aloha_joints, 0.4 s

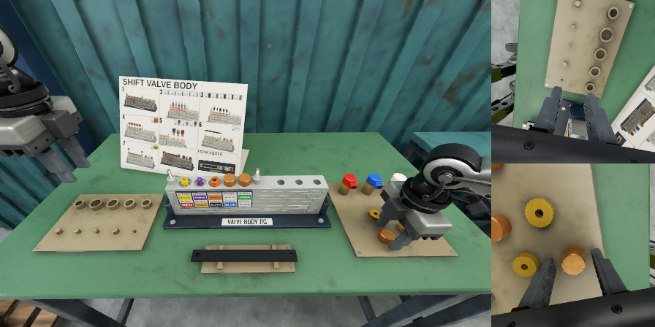R joints 102 89 -118 124 -99 77 -47, 312 -373 31, 0 -1 -100, -99 12 0, 47. L joints 119 56 -110 102 -74 91 -54, 436 275 200, 1 0 -100, 99 -12 1, 30. Torso joints 438. Base. Head -8 40. Camera 124 -12 441, 76 -10 -64, -13 -99 0
[2.085, 0.976, -1.918, 1.778, -1.285, 1.594, -0.940, 0.28, 1.780, 1.557, -2.051, 2.166, -1.729, 1.348, -0.819, 0.43, 0.438, 0.000, 0.000, 0.000, -0.135, 0.696]

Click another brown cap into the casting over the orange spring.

[2.085, 0.976, -1.918, 1.778, -1.285, 1.594, -0.940, 0.28, 1.777, 1.556, -2.053, 2.165, -1.731, 1.344, -0.819, 0.06, 0.438, 0.000, 0.000, 0.000, -0.135, 0.696]
